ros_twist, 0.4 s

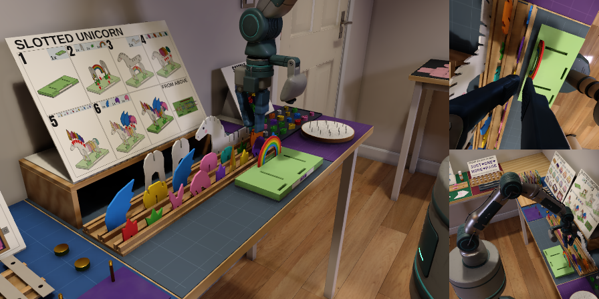R 571 -178 125, -1 0 -100, -98 19 1, 10. Base. Camera 245 666 471, 40 -82 -41, -90 -45 0

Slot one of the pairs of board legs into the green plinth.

twist: {linear: {x: 0.196, y: 0.192, z: 0.029}, angular: {x: -0.02, y: -0.04, z: 0.02}}
gripper: {position: 0.010}
cmd_vel: {linear: {x: 0.000, y: 0.000}, angular: {z: 0.000}}
